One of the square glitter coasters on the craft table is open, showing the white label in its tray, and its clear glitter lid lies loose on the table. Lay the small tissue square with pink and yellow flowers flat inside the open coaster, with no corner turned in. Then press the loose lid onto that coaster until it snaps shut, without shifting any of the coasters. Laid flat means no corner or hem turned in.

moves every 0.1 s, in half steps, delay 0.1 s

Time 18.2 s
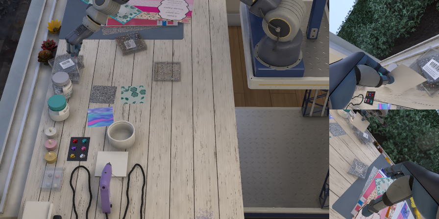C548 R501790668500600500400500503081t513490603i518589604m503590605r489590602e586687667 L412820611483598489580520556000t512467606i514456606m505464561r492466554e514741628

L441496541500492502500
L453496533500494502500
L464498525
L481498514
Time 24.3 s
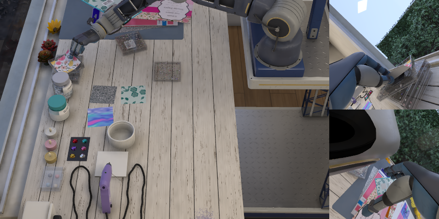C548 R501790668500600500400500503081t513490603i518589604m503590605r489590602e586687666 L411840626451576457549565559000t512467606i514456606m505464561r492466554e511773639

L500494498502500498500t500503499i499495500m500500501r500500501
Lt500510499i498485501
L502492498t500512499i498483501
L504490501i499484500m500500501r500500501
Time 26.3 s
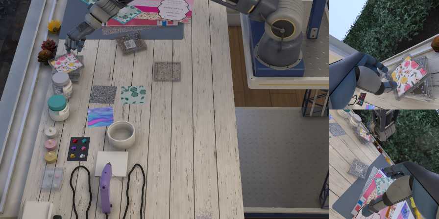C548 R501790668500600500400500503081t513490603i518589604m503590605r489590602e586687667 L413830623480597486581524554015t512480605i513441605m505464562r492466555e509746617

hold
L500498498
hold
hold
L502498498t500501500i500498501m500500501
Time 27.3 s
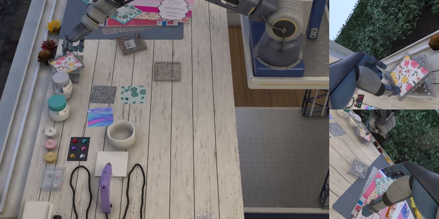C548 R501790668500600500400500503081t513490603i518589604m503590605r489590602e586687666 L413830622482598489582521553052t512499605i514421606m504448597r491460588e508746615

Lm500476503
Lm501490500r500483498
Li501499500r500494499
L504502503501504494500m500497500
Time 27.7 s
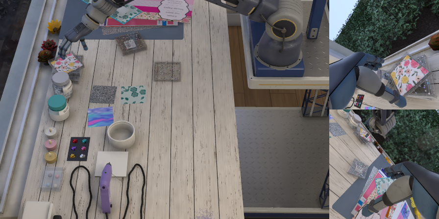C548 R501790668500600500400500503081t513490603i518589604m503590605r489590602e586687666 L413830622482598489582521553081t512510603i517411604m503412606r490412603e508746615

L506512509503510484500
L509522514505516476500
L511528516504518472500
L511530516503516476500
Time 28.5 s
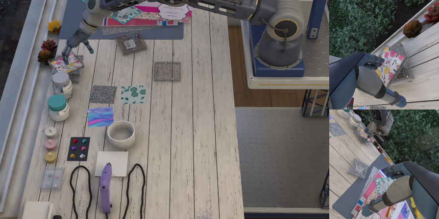C548 R501790668500600500400500503081t513490603i518589604m503590605r489590602e586687666 L416841627504600493592499539081t512511603i518411604m503410606r490410603e504755610

L502506498500504500500
L501500496500506500500
L501500494500508500500
L503492496
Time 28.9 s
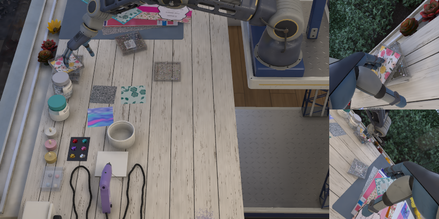C548 R501790668500600500400500503081t513490603i518589604m503590605r489590602e586687666 L416843627505600493593498536081t512511603i518411604m503410605r490410603e504756608

L502482498
L504458493
L508430479
L511432478
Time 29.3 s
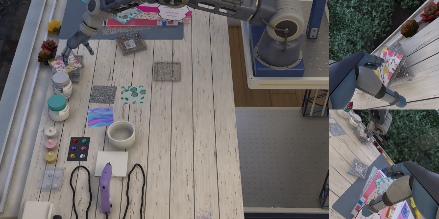C548 R501790668500600500400500503081t513490603i518589604m503590605r489590602e586687666 L416837625504600493594498535081t512511603i518411604m503410606r490410603e506749606

L506464489500502500500
hold
L502498500
hold
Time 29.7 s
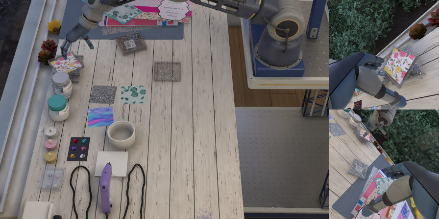C548 R501790668500600500400500503081t513490603i518589604m503590605r489590602e586687666 L417830623504600493594498534081t512511603i518411604m503410606r490410603e507745604

Lt500501500i500499500
Lt500506498i500493497m500496498r500498499
Lt500512494i500489494m500489494r500492496
Lt500517489i500484490m500484490r500489493
Lt499515488i500485489m500484488r500482487
Li500488490r500487490
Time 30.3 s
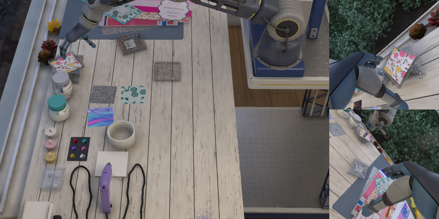C548 R501790668500600500400500503081t513490603i518589604m503590605r489590602e586687666 L417830623504600493594498534081t512525596i518400599m503398598r490402598e507745604

Li500491492m500494494r500491493
Lt501502498i500495494r500496496
Li500498497r500498498
L512498500t501496504i500507504m500504504r500505504
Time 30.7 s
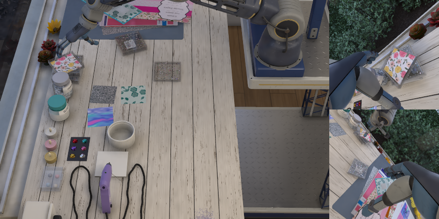C548 R501790668500600500400500503081t513490603i518589604m503590605r489590602e586687666 L417830623504600493594498534081t512531589i518389590m503390591r489390588e507745604

L529498500r500505504
L549496498502502502500m500504504r500505504
L566496499502508502500t500498502i500502502m500503503e530438504
L582498498502510502500t500498501
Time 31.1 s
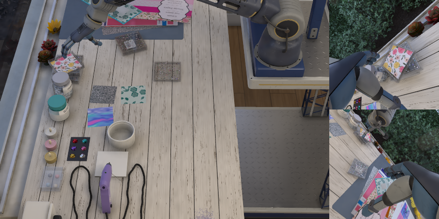C548 R501790668500600500400500503081t513490603i518589604m503590605r489590602e586687666 L425830623503600494594499533081t513527593i518396594m503394595r490394592e511736604

L596498499502512502500t500499500i500499499m500501500
L603498496504514503500t500499500i500502501m500502500
L605498497504514503500i500500501m500501500
L605500497504514503500i500501501m500501501
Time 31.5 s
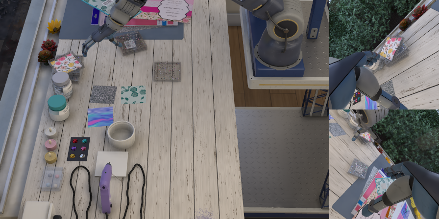C548 R501790668500600500400500503081t513490603i518589604m503590605r489590602e586687666 L445830622500600495597501523081t513526594i518397595m503396596r490395593e521721607

L605500497504514503500t500499501
L605502497502514502500t500501500i500500499m500499500
L605506497502514502500t500501500
L601514496504514503500t500501500i500499500
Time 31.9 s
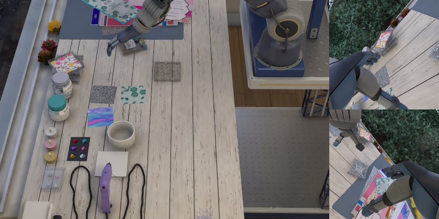C548 R501790668500600500400500503081t513490603i518589604m503590605r489590602e586687666 L467831622498600497599503513081t513525594i518397595m503396597r490395593e528713600

L598526497504514503500
L590538498502512502500t500499500e480522465
L576546499502512502500e467538471
L559546500504508501500
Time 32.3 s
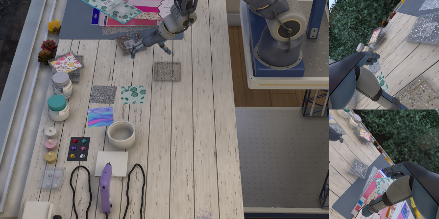C548 R501790668500600500400500503081t513490603i518589604m503590605r489590602e586687666 L487837621495600499600505503081t513526594i518396595m503395596r490395593e524717593

L543542500502504500500
L527528499
L513512498t500501500
hold
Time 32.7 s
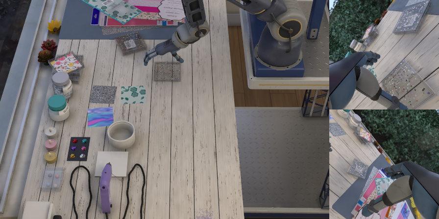C548 R501790668500600500400500503081t513490603i518589604m503590605r489590602e586687666 L495845621495600500600505500081t513525594i518396595m503395596r490395593e519723592

hold
hold
hold
L507512497500502500500
L511526494500504500500
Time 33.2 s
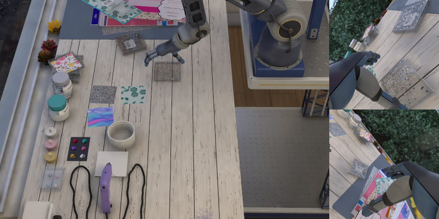C548 R501790668500600500400500503081t513490603i518589604m503590605r489590602e586687666 L495845621495600500600505500081t513526594i518396595m503395596r490395593e518725592

L511534494500504500500
L509534494500504500500
L505530497
L502522498
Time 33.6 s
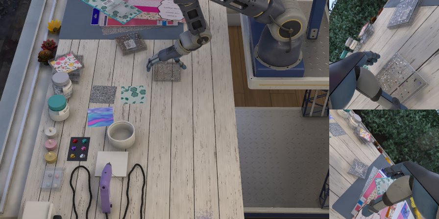C548 R501790668500600500400500503081t513490603i518589604m503590605r489590602e586687666 L497853619495600500600505497081t513526594i518396595m503395596r490395593e513732591

L502512500
hold
hold
hold
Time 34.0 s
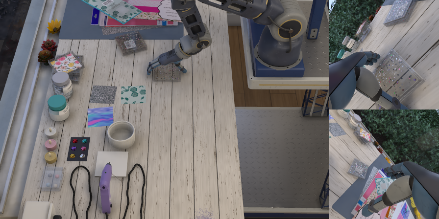C548 R501790668500600500400500503081t513490603i518589604m503590605r489590602e586687666 L497855620495600500600505497081t513526594i518396595m503395596r490395593e512734591

Lt500495503i500507504m500506504r500505504
hold
Li500506504m500506504r500505504
Li500504503m500506504r500506503
Lt500498501i500504503m500505503r500506503
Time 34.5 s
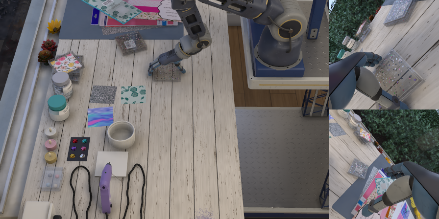C548 R501790668500600500400500503081t513490603i518589604m503590605r489590602e586687666 L497855620495600500600505497081t513522597i518403600m503402601r490401597e512734591

Lt500498501i500506503m500506503r500506503
Lt500496503i500507504m500506503r500504503
Lt500495503i500506503m500505502r500504502
Lt500499501i500501500m500506502r500504502
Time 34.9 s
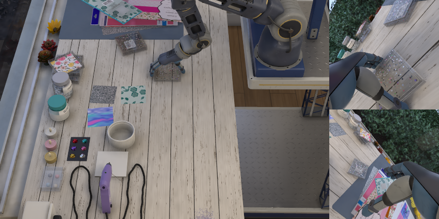C548 R501790668500600500400500503081t513490603i518589604m503590605r489590602e586687666 L497855620495600500600505497081t513520599i518408603m503408604r490407601e512734591

Lt500500499m500506501r500505501
Lr500504501
Lt500499500m501500500r500502501
Lt499492503i500504501m500501500r500502501
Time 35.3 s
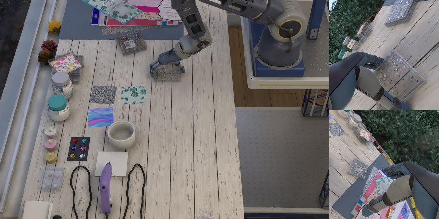C548 R501790668500600500400500503081t513490603i518589604m503590605r489590602e586687666 L497855620494600500600506497081t513521598i517409603m503410605r490410602e512734591

hold
Lt499493503r500501500
hold
hold
hold
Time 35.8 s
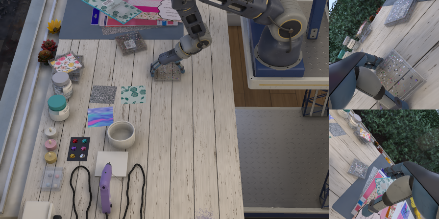C548 R501790668500600500400500503081t513490603i518589604m503590605r489590602e586687666 L497855620495600500600505497081t513519599i517409603m503409605r490410601e512734591

Lt499495502r500503501
L502492500
L502476500
L496454499500498500500e529454496
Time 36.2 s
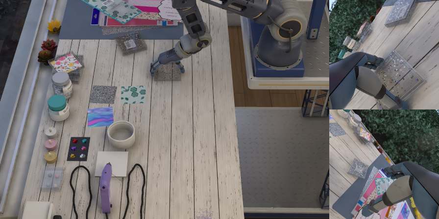C548 R501790668500600500400500503081t513490603i518589604m503590605r489590602e586687666 L497853620495600500600505497081t513519599i517409604m503409605r490410602e514732591

L488436500500494500500
L469430500500490500500
L447434502500486500500
L432446503500484500500
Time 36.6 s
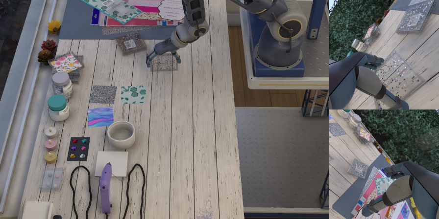C548 R501790668500600500400500503081t513490603i518589604m503590605r489590602e586687666 L490839620495600500600505505081t513519599i517409604m503409605r490410602e524717593

L434462503500486500500
L451478500500490500500
L478490500t498496501m501502501
hold
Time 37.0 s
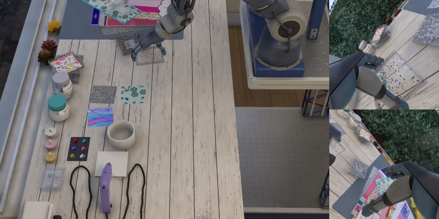C548 R501790668500600500400500503081t513490603i518589604m503590605r489590602e586687666 L479834620495600500599505512081t513519599i517409604m503409605r490410602e527714596

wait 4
L502498498
hold
hold
hold
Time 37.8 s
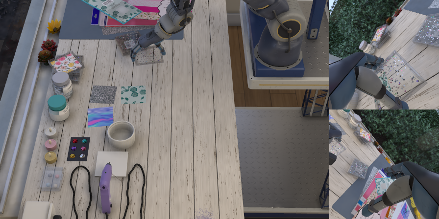C548 R501790668500600500400500503081t513490603i518589604m503590605r489590602e586687666 L479834620495600499599505512081t513519599i517410604m504410605r490410602e527714596

L476498499502494502500
L449496500502488502500e487514505
L428496502502484502500
L416494501504482503500t500496501m499502500
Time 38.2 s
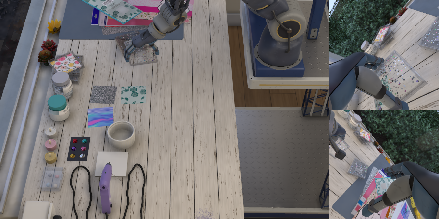C548 R501790668500600500400500503081t513490603i518589604m503590605r489590602e586687666 L470834620494600500598506520081t513519599i517410604m504410605r490410602e525716597

L406492501504482503500
L402492501504482503500
L402492501504480503500e471536523
L402494501504480503500
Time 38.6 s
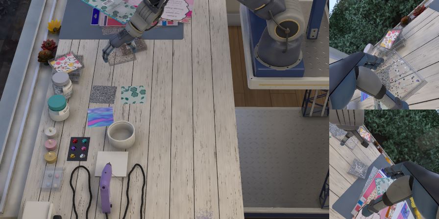C548 R501790668500600500400500503081t513490603i518589604m503590605r489590602e586687666 L448833620492600502594507533081t513519599i517410604m503410605r490410602e520722603

L402494501504480503500
L402492501504480503500
L400492500503482505500
L400492500503482505500
